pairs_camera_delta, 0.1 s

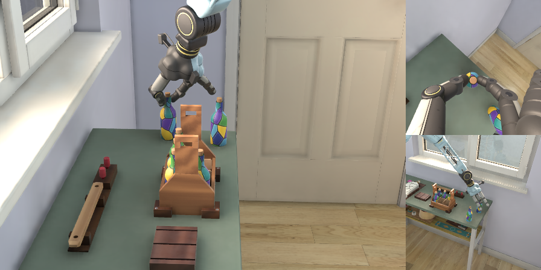R -92 -103 1504, -29 61 74, 79 -29 55, 15, tips 0 -22 176, 30 125 157, 0 17 178, -30 125 157. Base. Camera 670, 1 -91 -42

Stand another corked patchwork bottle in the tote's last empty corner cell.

position x=+0 y=+0 z=+0 grip=-15 thumb thumb_x=+0 thumb_y=+6 thumb_z=-2 index index_x=+0 index_y=-2 index_z=+2 middle middle_x=+0 middle_y=-12 middle_z=-5 ring ring_x=+0 ring_y=-3 ring_z=+3 | base forward=+0 left=+0 turn_left=+0.0
